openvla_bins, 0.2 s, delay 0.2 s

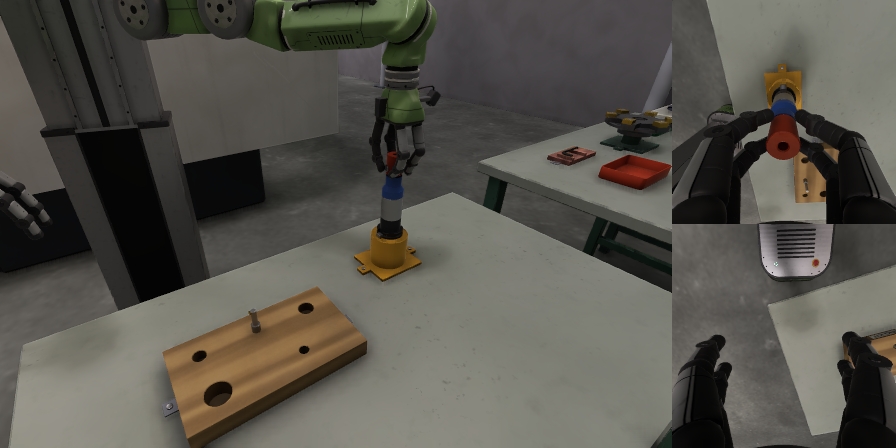R -496 12 496, 1 86 51, 95 -16 26, 126, tips 18 -74 147, 18 74 147, -18 74 147, -18 -74 147. L 116 -113 709, 1 86 51, 47 45 -76, 22, tips 19 19 147, 18 -19 147, -18 -19 147, -18 20 147. Base. Camera 497, -1 -86 -51

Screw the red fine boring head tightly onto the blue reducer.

128 128 128 128 128 128 255 128 128 128 128 128 128 128 128 128 128 128 128 128 128 128 128 128 128 24 128 126 128 128 130 128 128 130 128 128 126 128 128 128 128
